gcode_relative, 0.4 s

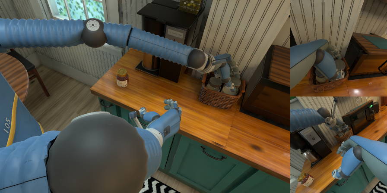R 674 61 1055, 0 85 -53, 100 0 0, 89, tips 27 17 198, 42 133 199, 11 133 199, -18 65 106. L 1095 94 1088, 53 -39 -75, -63 -78 -4, 58, tips 27 -30 198, 42 -115 200, 11 -114 199, -18 -69 90. Camera 449 -438 1768, 21 62 -76, 96 -29 3

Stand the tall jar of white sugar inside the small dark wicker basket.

T1 G91 G1 X0.0 Y0.0 Z0.0 A0.0 B0.0 C0.0 S89.8
T2 G91 G1 X0.2 Y0.4 Z0.2 A0.0 B0.0 C0.0 S74.2
T2 M100 (thumb) -0.8 6.8 0.1
T2 M100 (index) -0.9 -9.1 0.1
T2 M100 (middle) 0.1 -9.7 0.1
T2 M100 (ring) 0.0 2.5 7.6
